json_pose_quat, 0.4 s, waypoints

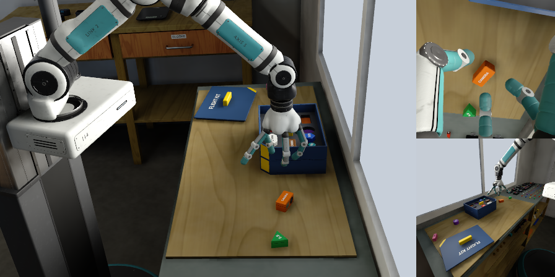R 616 220 938, 0 -1 -100, 89 -45 0, 56, tips 0 -36 147, 112 -37 130, 21 29 147, -22 29 147, -112 -36 130. Base. Camera 927 -915 1708, -37 78 -52, 92 38 -8
{"arm": {"position": [0.616, 0.220, 0.938], "rotation": [0.004, 0.851, 0.525, -0.003], "gripper": 0.056, "thumb": [0.000, -0.036, 0.147], "index": [0.112, -0.037, 0.130], "middle": [0.021, 0.029, 0.147], "ring": [-0.022, 0.029, 0.147], "little": [-0.112, -0.036, 0.130]}, "base": [0.000, 0.000, 0.000]}

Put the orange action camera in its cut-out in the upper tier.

{"arm": {"position": [0.643, 0.160, 0.893], "rotation": [0.000, 0.766, 0.642, -0.001], "index": [0.113, -0.037, 0.129]}}
